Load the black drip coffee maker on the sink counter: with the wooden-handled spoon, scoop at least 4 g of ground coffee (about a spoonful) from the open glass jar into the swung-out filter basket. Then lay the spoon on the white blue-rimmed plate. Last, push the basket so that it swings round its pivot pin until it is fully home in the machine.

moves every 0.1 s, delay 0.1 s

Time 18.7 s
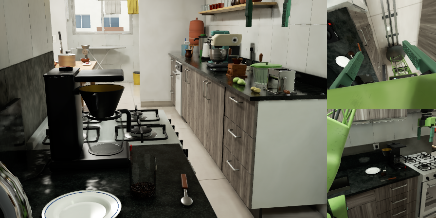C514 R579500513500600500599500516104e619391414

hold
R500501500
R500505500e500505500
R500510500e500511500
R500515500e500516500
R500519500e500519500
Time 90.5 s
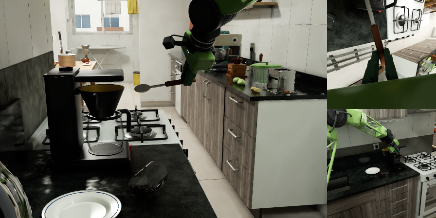C514 R517543492477581554472441576015e596450371

R517540518491486496500
R512547520489484494500
R509553521487481493500
R502557521486478491500
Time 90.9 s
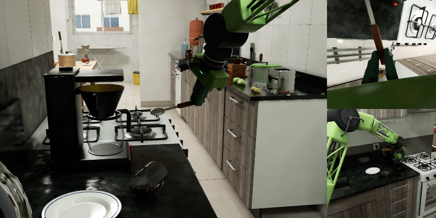C514 R525561499473589537454454576015e597457386

R495556518487477490500
R487553513487477489500
R479550508488478487500
R474546502490478486500
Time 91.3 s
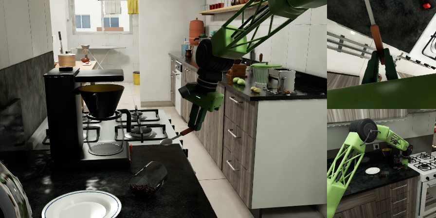C514 R523584507478597510425477562015e588476409

R473535491496481486500
R475524482501486488500
R478511471505493492500
R483505468506498495500
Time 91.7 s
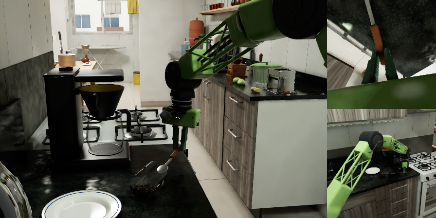C514 R512600504497600498409498540015e572491417

R487500468505500498500
R488501471502500499500
R489502474499500500500
R491504478497500501500
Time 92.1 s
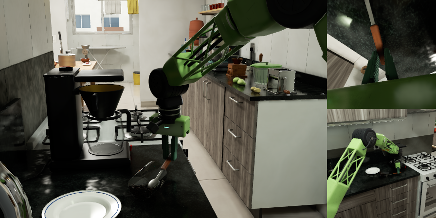C514 R506602491502600505408500539015e567485407

R492509482493500502500
R494511486491500504500
R496511491491500504500
R498508494494500503500
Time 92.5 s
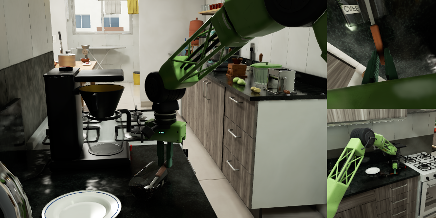C514 R502605483499600496408500538015e566485406

R498504497496500502500
R500501499497500501500
R500501501496500501500
R500500500495500502500
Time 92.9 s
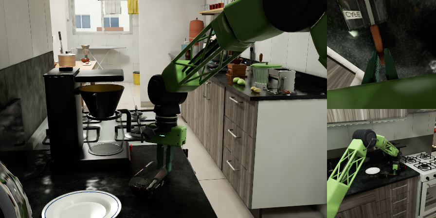C514 R502607481496599489408500538015e566487408

R500499500494500503500
R501496501494500503500
R501494503
R502491504
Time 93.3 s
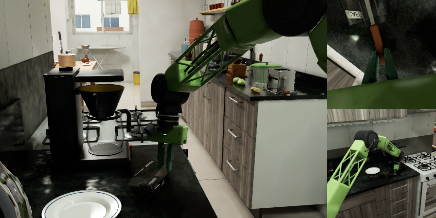C514 R502606482492598481408500538015e567489411

R502490505501500499500
R503491507503500499500
R502493505503500499500
R502495503502500499500
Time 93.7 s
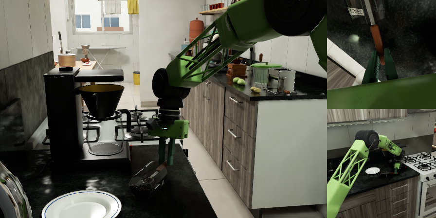C514 R503602484493598482408500538015e568489411

R503498501
R504500499
R498500501
R492500503
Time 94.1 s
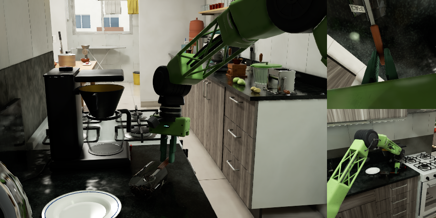C514 R504601484494599484408500538015e569487411

R496500502
R503500499
hold
hold
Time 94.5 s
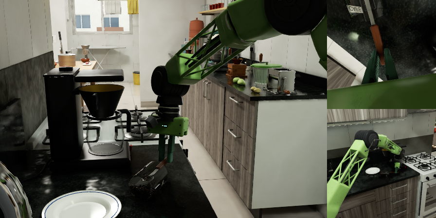C514 R503601485494599484408500538015e568488411

hold
hold
hold
hold
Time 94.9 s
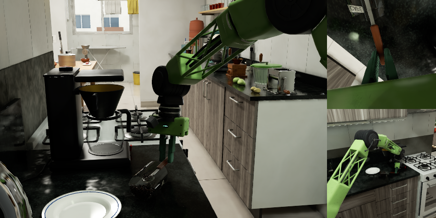C514 R503601485494599484408500538015e568488411

R501500503
R503499506
R506499513
R508499519
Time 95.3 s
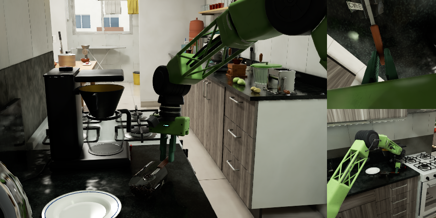C514 R504601487494599484408500538015e569489412

R510500525
R511499527
R513497528500502500500
R515495527500503500500
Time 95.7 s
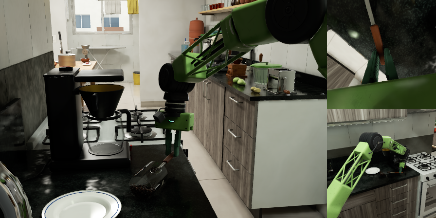C514 R508600497494598484408500538015e570493417

R516489520500506500500
R516482513501510500500
R516474504501515500500
R514468498500517500500
